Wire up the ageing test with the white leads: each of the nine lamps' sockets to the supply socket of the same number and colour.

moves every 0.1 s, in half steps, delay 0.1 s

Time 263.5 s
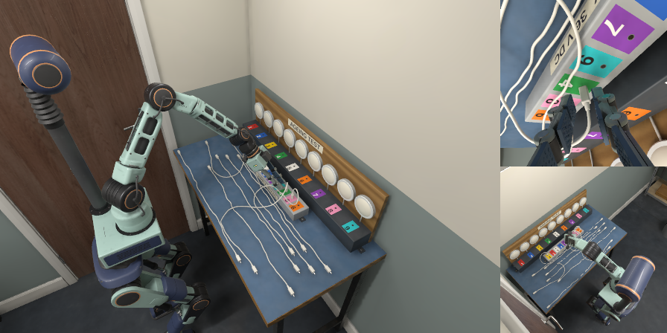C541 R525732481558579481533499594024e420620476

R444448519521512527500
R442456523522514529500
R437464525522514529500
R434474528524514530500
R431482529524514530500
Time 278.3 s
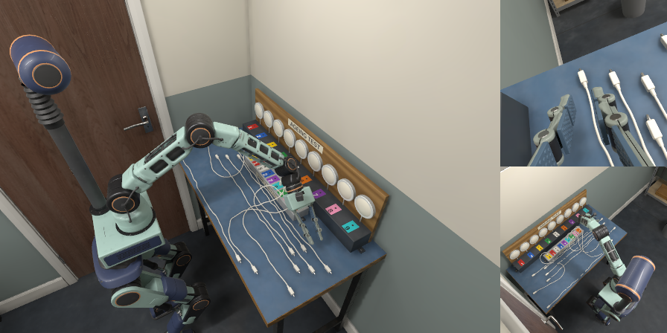C541 R551734407534567434409507460024e455637448

R506514487491490507500
R505506493497496503500
hold
hold
hold
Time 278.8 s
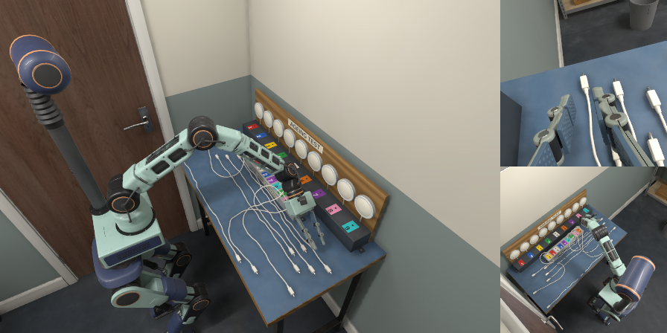C541 R553736405536564432412500453024e457640448

R512522477501502498494
R523542451
R529554438500504500500
R527546446
R518528469
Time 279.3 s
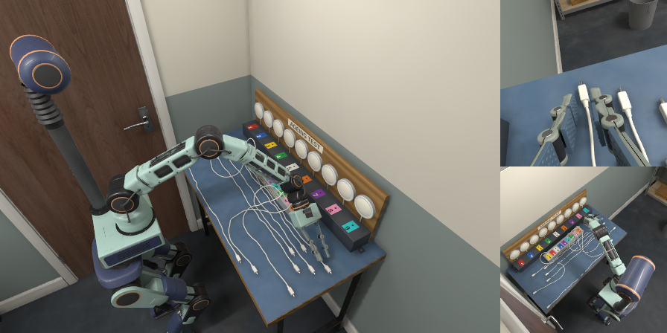C541 R557745395535564432411500455018e462647445

R505508489
R500498500
R500500500
hold
R501504498
R503508497
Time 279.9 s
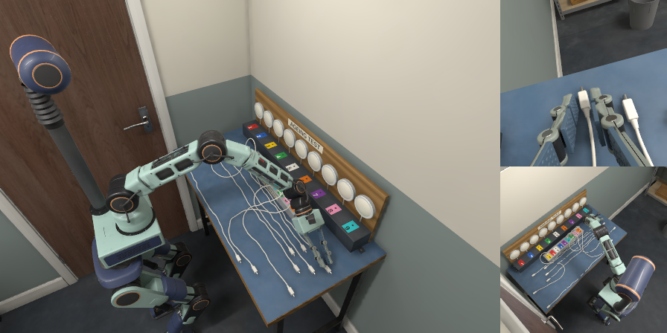C541 R559747392535564432411500455018e464650443

R504510495
R502510494
R502508494
R504508495
R504508495
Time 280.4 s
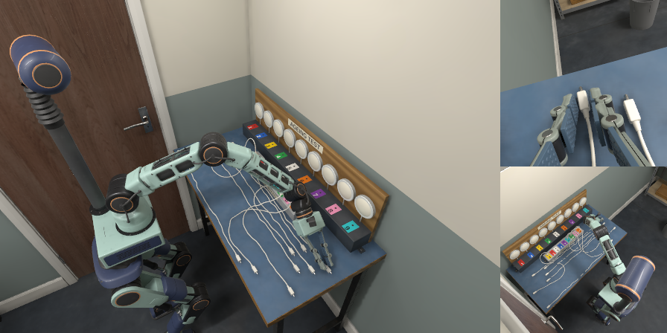C541 R560749391535564432411500455018e465653442

R504510495
R502510494
R500500500
hold
hold
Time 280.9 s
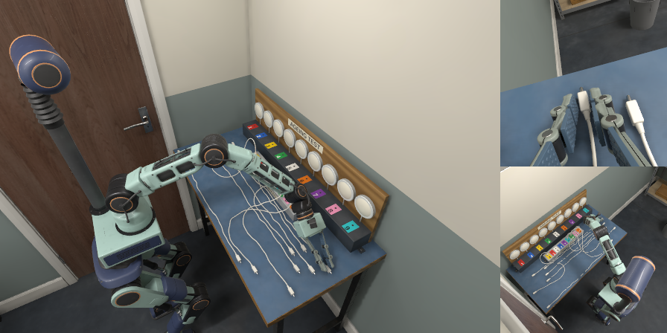C541 R560750390535564432411500455018e465654442

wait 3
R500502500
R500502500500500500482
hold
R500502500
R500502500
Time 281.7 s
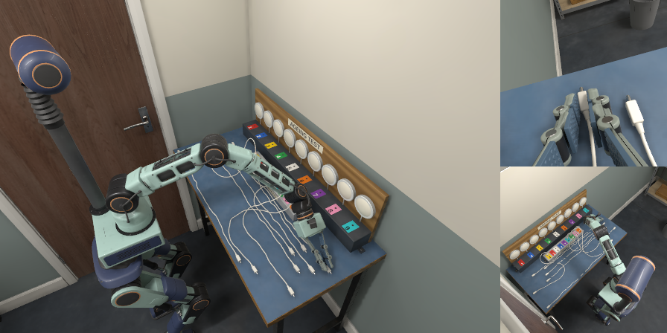C541 R560750390535564432411500455012e465654442

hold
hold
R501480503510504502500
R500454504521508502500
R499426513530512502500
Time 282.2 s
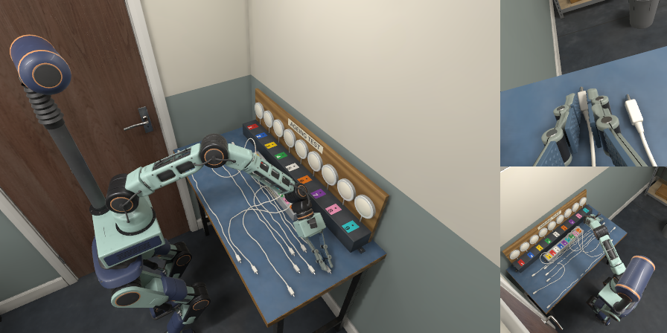C541 R560750390535565432411500455011e465653441

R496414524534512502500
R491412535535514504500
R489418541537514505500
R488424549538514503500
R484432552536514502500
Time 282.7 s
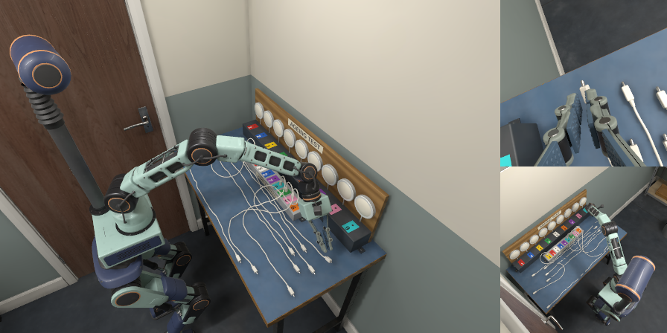C541 R559728398526584452406511468003e459639428

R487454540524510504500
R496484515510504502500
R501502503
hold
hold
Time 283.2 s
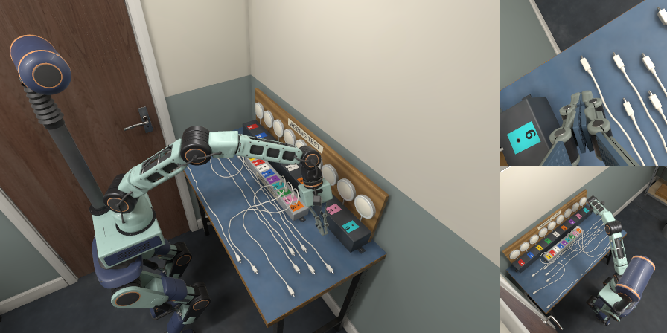C541 R556719405522592466404515477000e456635424

R500512500491496501500
R499524497481492498524
R498538499471488496500
R498546495467488497500
R498552495466486498500
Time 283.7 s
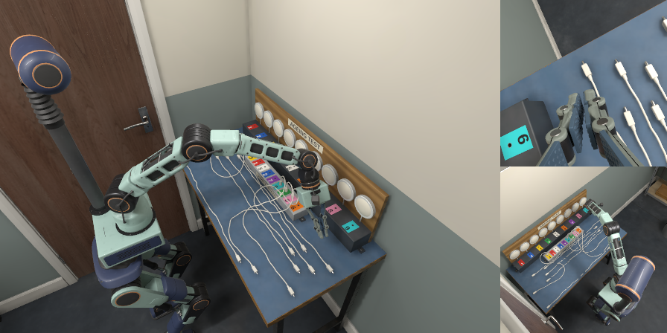C541 R556723405525587457405512470010e456635429

R496552494466486498500
R495546496465486496500
R497540497467486497500
R499528497477490499500
R499518497486494498500
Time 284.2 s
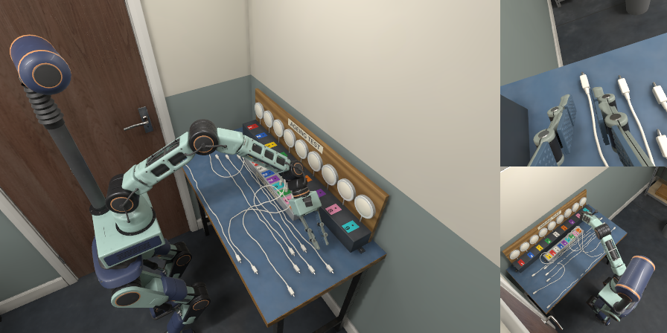C541 R556736404534569436410502456024e458641444

hold
hold
R500500500
hold
R502504496500500500494
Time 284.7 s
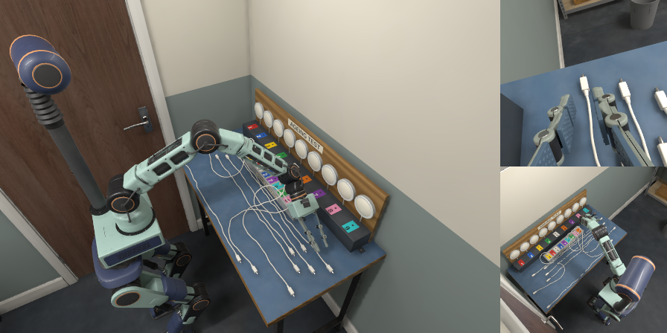C541 R555738403536564432411500453024e459643447

R511518479500502500500
R522532459
R526540450500502500500
R525540452
R519536467
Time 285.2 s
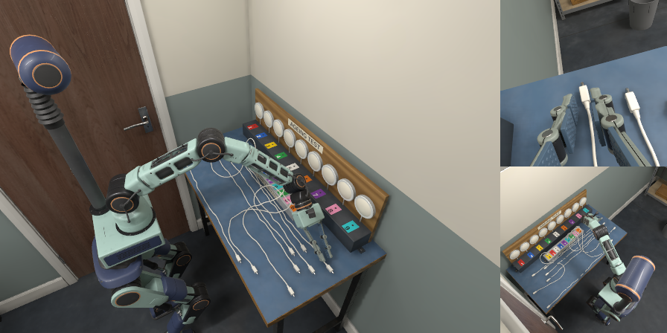C541 R559744396535564432411500455018e463649444

R511530479500500500500
R505520489
R503514493
R502508496
hold
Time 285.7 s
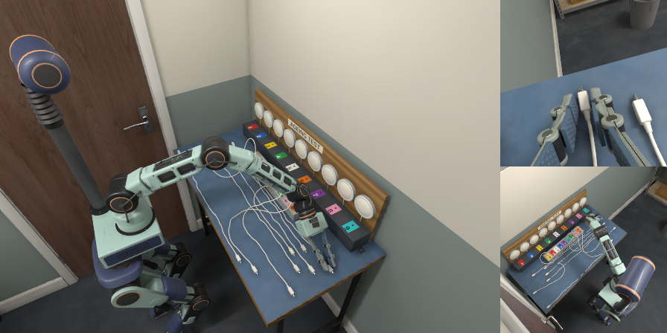C541 R562750391535564431411500455018e466656441

R501508498500500500491
R501508498500500500491
R501508498502500501484
hold
hold
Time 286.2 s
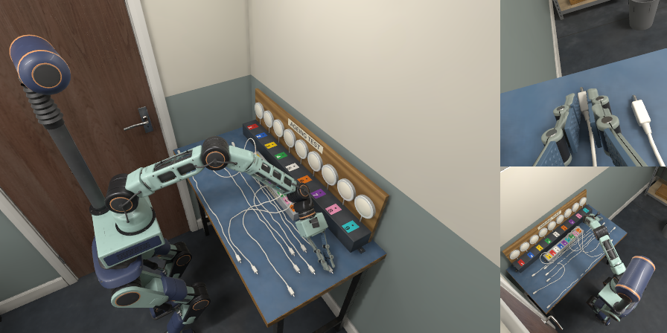C541 R562750390534564431411500455011e466656441

hold
R504484502511502500500
R502460505522506501500
R499428513530510502500
R493414525533514503500
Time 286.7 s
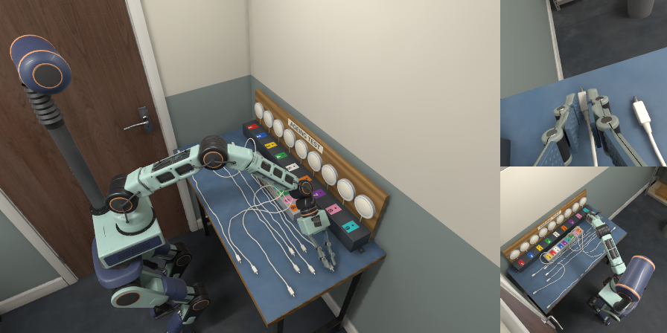C541 R562745391532571437409504458011e465652437

R491412535535514504500
R488418543537514505500
R484424548537514505500
R482430553536514502500
R481438559536514502500
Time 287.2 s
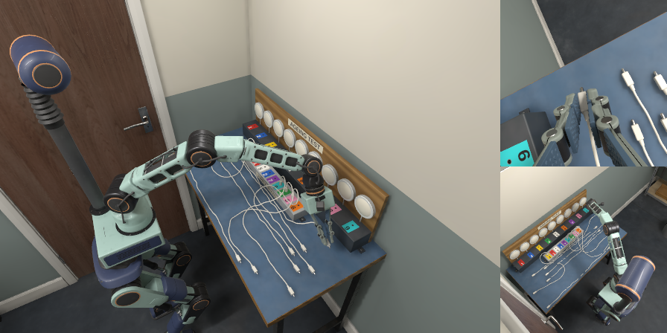C541 R559723402523589460404513474011e459639426

R479446563537512505500
R478454567537512505500
R475462568537514505500
R474470570535514504500
R474478571535514504500
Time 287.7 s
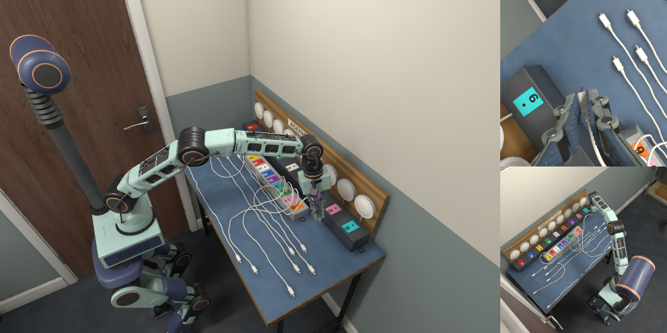C541 R553710419518598489402517491011e454633421

R474486571535514504500
R475492572538514503500
R476500570538514503500
R476506570536512502500
R479518569536512502500
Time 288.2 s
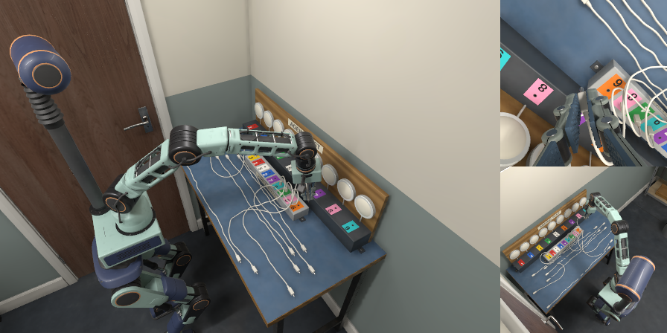C541 R547708437516597517401515508011e450628417

R483532565537514505500
R489554550537514505500
R494570534536514502500
R498572514536514502500
R498566499534512502500
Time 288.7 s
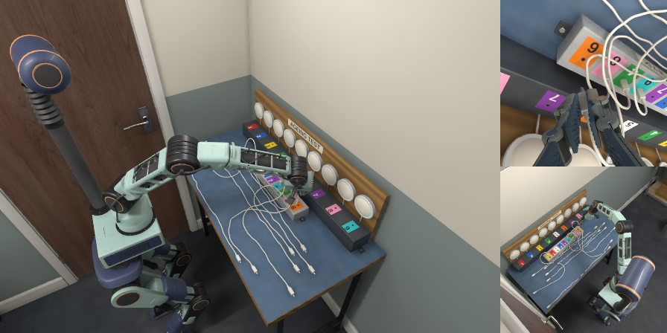C541 R543721453518586549403506525011e449630408

R500552496526510500500
R500534496515506500500
R498518499
hold
hold
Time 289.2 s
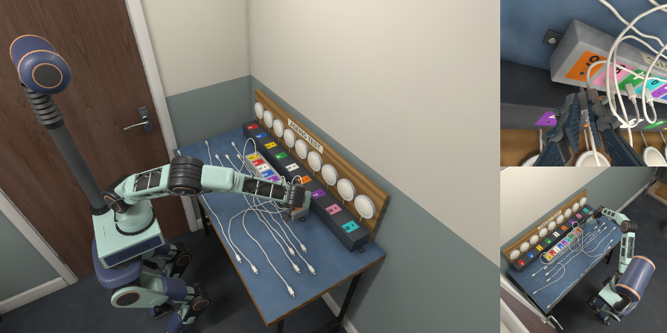C541 R543731452521576561405500532011e451639396

R500500500500500500500
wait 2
R499506502
R497510501
R497512501
R497512501
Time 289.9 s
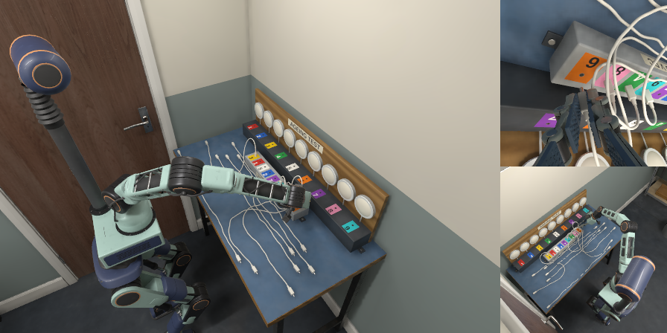C541 R543733452521576561405500532011e452639396

R497512503
R499512502
R499510502
R499512502
R497512501
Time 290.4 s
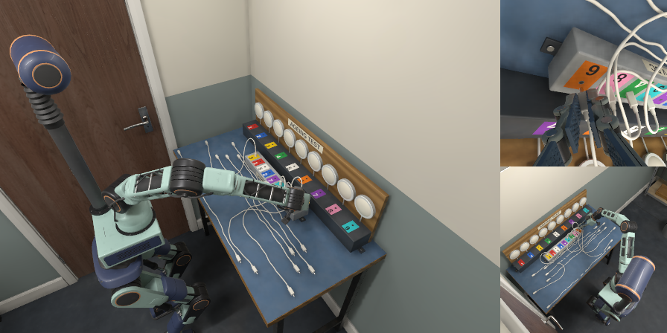C541 R543736452521576561405500532011e452641396

R500512500
R501510498
R500510500
R500512500
R500516500
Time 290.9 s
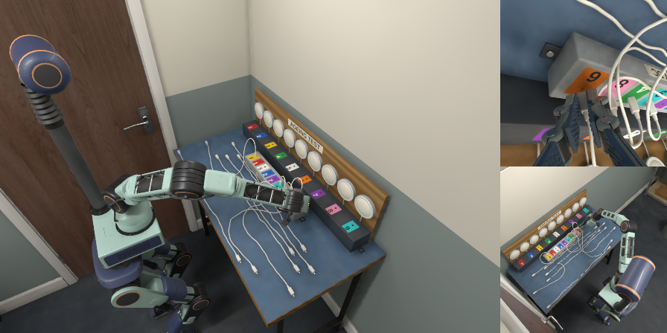C541 R542738452521576561405500532011e453642395

R501520498
R500522496
R500526496
R500530496
R500532496
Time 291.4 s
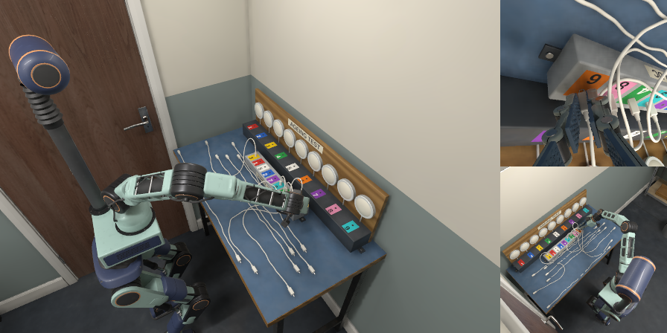C541 R542739453521575562405501532011e453643394

R500534496
R498534495
R499538493
R503504499497500503500
hold
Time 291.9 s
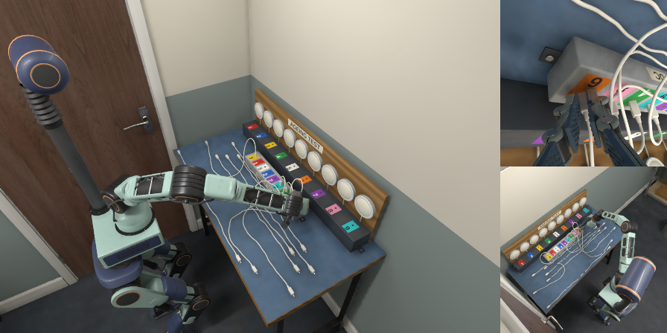C541 R542740453522575563405501532011e454644394

hold
R501504498
hold
hold
R499500497497500501500
R499498497
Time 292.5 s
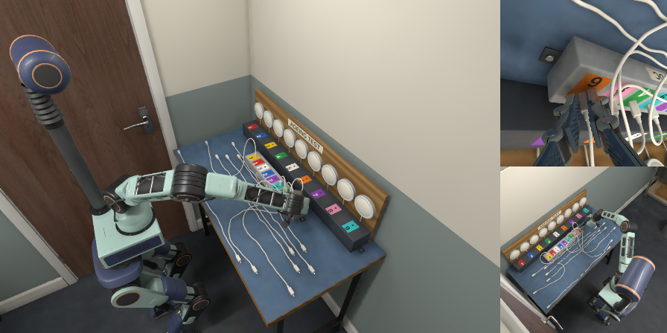C541 R542740453521576562405500532011e454644395

hold
hold
R500500500500500500500
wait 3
R500500500500500500513
hold
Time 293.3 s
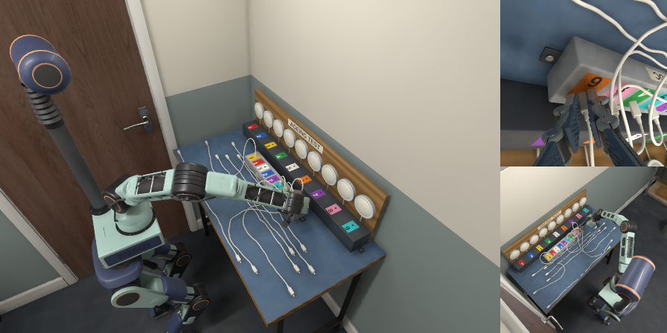C541 R542740453520576562405500532011e454643395

hold
hold
R498494495
R494482484498500499500
R490468472494498499500
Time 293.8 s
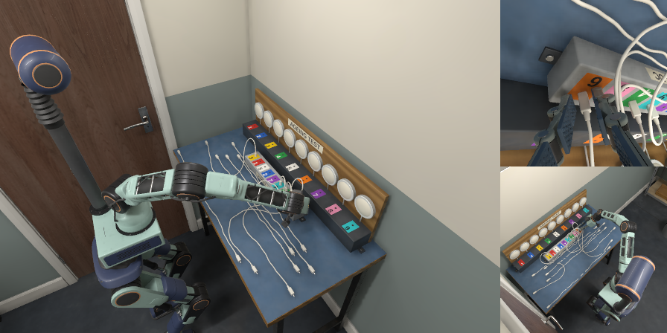C541 R542740453520576562405500532024e453643395

R485454463487496499500
R481448459478492499500
R472446460470488498500
R463450464464486498500
R451460468462486497500
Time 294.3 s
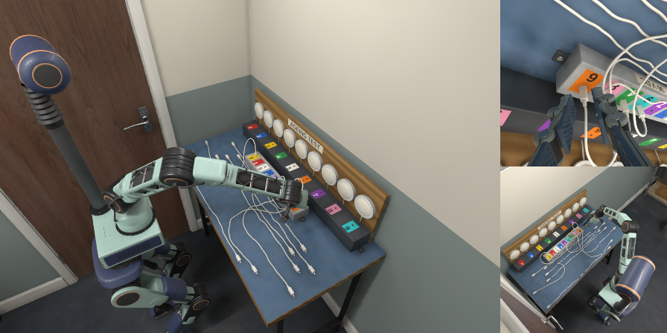C541 R539729444519583553404505527024e446631399

R443468471463486499500
R436478477463486499500
R433486480463486499500
R430490485464486498500
R429494487464486498500
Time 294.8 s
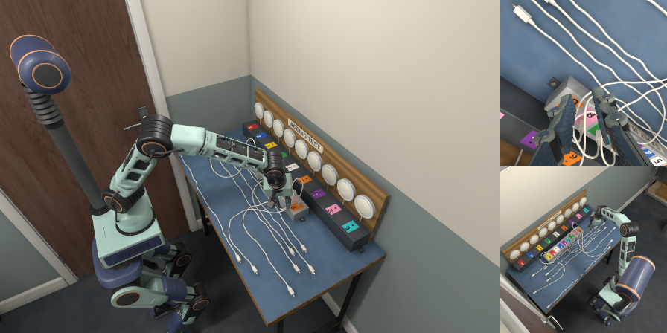C541 R522719435516596522402514510024e432614412

R427500488463486499500
R425502487461486499500
R426504490461486499500
R426508490463486499500
R426512490463486499500
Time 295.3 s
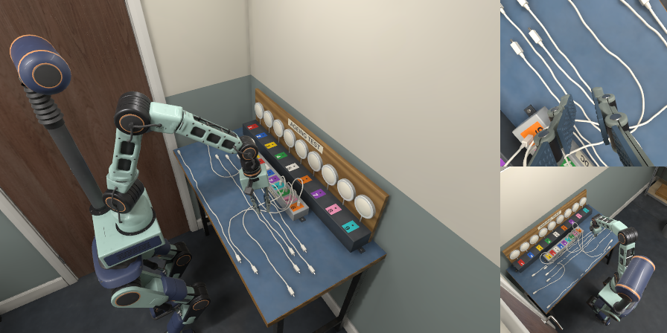C541 R504718432518598493402517494024e417604425

R426514490464486498500
R428516491464488498500
R429522487463488499500
R433528484463488499500
R438534478464486498500
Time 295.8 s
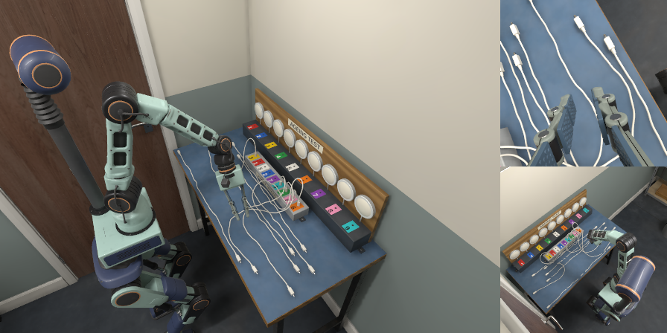C541 R484722430523590464404514476024e407601433

R448542469464486498500
R463546464464488498500
R484546462464488498500
R496542468468488497500e583544534
R505530478479492498500e562536522
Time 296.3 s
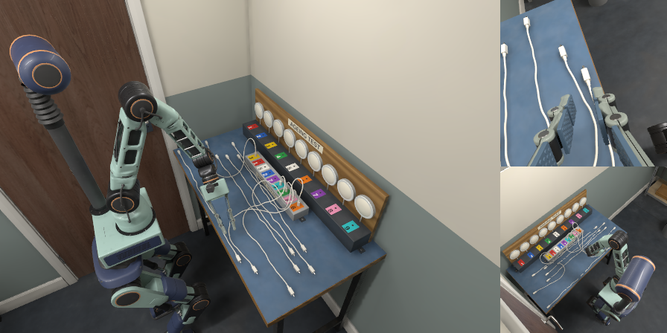C541 R470733422530573439408505461024e419606441

R506518487489496500500e536522513
Re515508506
hold
R500500500500500500500
hold
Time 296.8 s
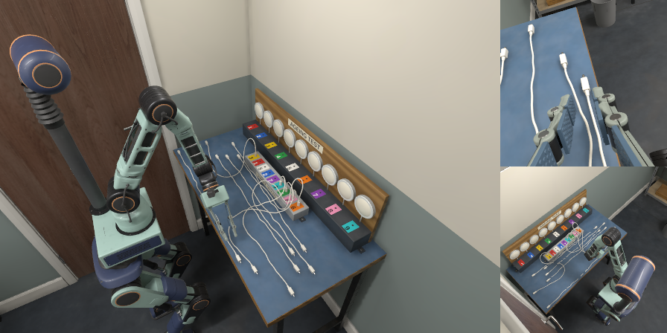C541 R471738418534564431410500455024e428611444

R504506491500500500494
R513522471
R520536454
R524542449
R522540455
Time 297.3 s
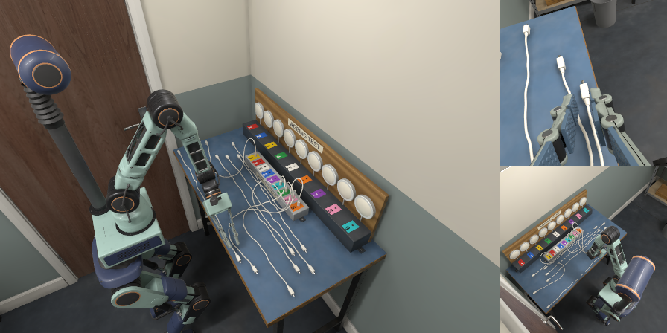C541 R474744411534564431410500456018e433614443

R515536470
R510526482
R506518492
R502512494
hold
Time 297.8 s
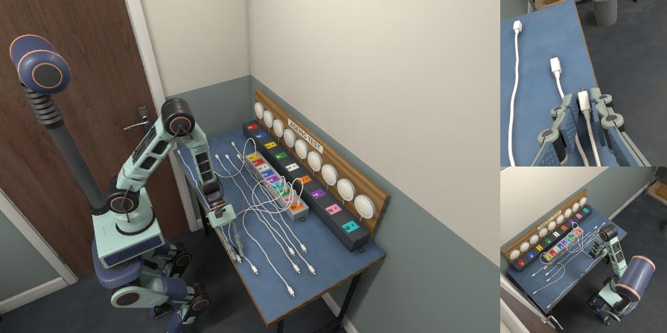C541 R477751405534564431411500455018e442620442

hold
hold
R501506498499502502482
hold
hold
hold
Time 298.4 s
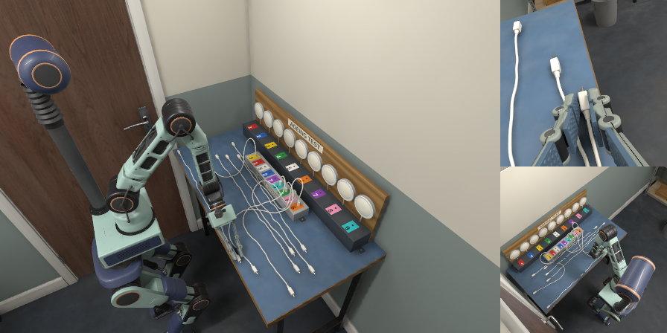C541 R477751405534563431410500456014e442621442

hold
hold
hold
hold
R501480507
R502454516
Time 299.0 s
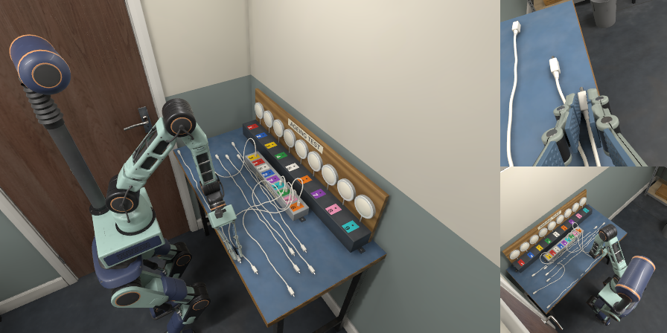C541 R477751405534563430410499456011e442621442

R500428539
R504418563503500499500
R507420579509504499500
R508426584519508502500
R509432591527510503500
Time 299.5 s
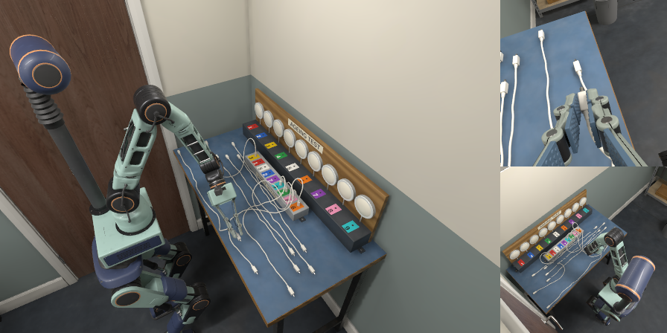C541 R479732419533567433410503458011e425609442

R510438594533512503500
R512446599535514504500
R513454597535514504500
R512460599535514504500
R509464600536514502500
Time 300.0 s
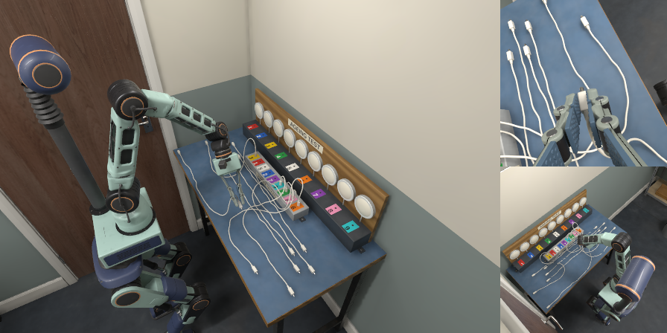C541 R482717445524585454405511471011e410602438

R511472601536514502500
R513476601538514503500
R514482600538514503500
R512486599536512502500
R514492600536512502500
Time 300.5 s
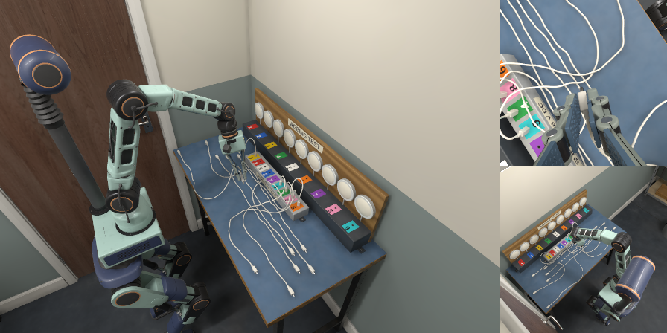C541 R485710470518596479402516486011e410602438

R517494601536514502500e529512497
R519500597536514502500
R522504596538514503500
R526508596538514503500
R531514594536514502500
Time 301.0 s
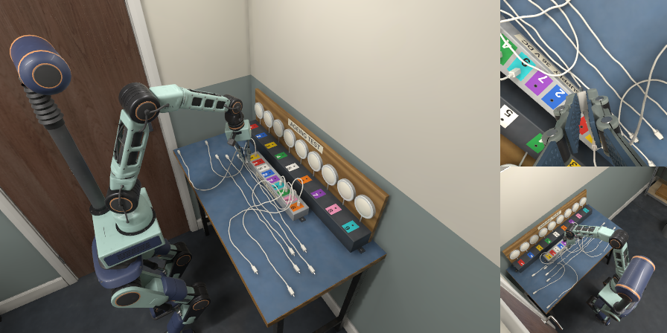C541 R491709499515598512401515506011e418605438

R536522589536514502500
R539532586536514502500
R543548577536514502500
R543562566539514501500
R535572545539514501500
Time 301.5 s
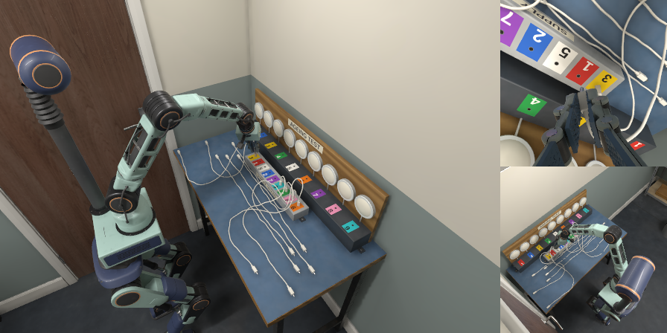C541 R501718523516590541403508522011e432613440

R525576522536514502500
R513560506526510500500
R503542497515506500500
R499522497506504501500
hold
